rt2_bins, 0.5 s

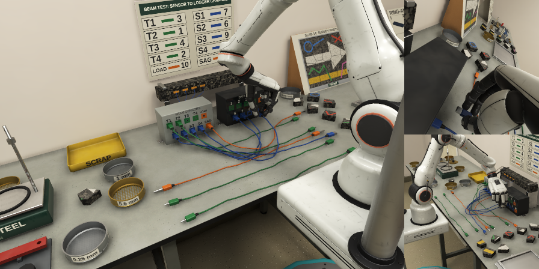R 582 -60 65, 2 -1 -100, -5 -100 1, 9, tips 21 51 176, 34 81 177, 8 81 178, -15 61 79, -31 59 72. Base. Camera -234 552 539, 80 -34 -49, -44 -90 -9

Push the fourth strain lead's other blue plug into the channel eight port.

0 136 129 115 127 128 129 255 128 128 128 128 128 128 128 128 128 128 128 128 128 128 128 128 128 128
